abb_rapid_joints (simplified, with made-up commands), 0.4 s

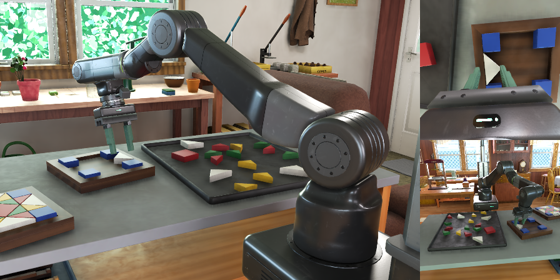R joints -20 73 27 3 98 7, 712 183 921, -31 -6 -95, -22 98 1, 45. Torso joints 496. Base. Camera -445 547 1278, 84 -47 -26, -48 -87 2
MoveAbsJ [-20.2,73.0,26.9,2.8,98.2,7.4], v10, fine, tool0;
g_MoveTo 45.1;
Set_torso [496.0];
Set_base [0.0,0.0,0.0];

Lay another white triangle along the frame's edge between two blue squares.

MoveAbsJ [-14.5,70.2,30.4,0.7,93.0,-6.8], v200, fine, tool0;
g_MoveTo 53.1;
